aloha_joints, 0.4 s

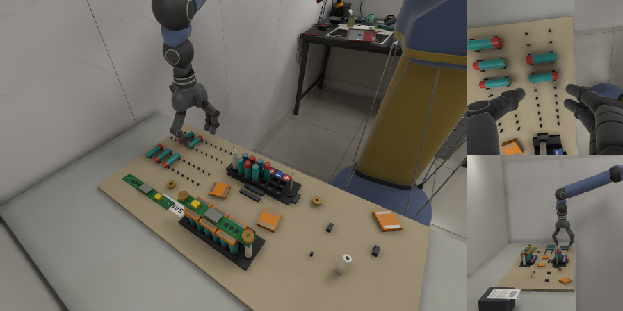R joints 107 72 -125 87 -73 7 -57, 668 -722 68, -3 2 -100, -95 32 3, 74, tips 0 -49 177, 15 48 178, -15 48 178. Torso joints 713. Base. Camera 1147 -312 529, -64 -37 -67, -46 88 -5
[1.872, 1.263, -2.174, 1.521, -1.280, 0.126, -0.998, 0.49, 0.000, -0.049, 0.177, 0.015, 0.048, 0.178, -0.015, 0.048, 0.178, 0.713, 0.000, 0.000, 0.000]

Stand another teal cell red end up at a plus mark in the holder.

[1.869, 1.271, -2.191, 1.498, -1.259, 0.120, -1.033, 0.49, 0.000, -0.049, 0.177, 0.015, 0.048, 0.178, -0.015, 0.048, 0.178, 0.713, 0.000, 0.000, 0.000]
